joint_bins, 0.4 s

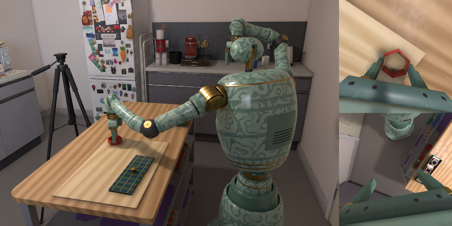R joints 151 34 -91 101 -95 135 -157, 387 -140 394, 0 0 -100, 0 100 0, 110. L joints 36 60 5 74 105 -137 -78, 448 623 37, 1 2 -100, 93 -37 0, 66. Torso joints 224. Base. Camera -877 953 695, 83 -42 -36, -46 -89 -2

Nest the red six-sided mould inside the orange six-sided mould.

128 129 128 129 128 128 128 255 137 143 116 135 156 116 147 145 128 128 128 128
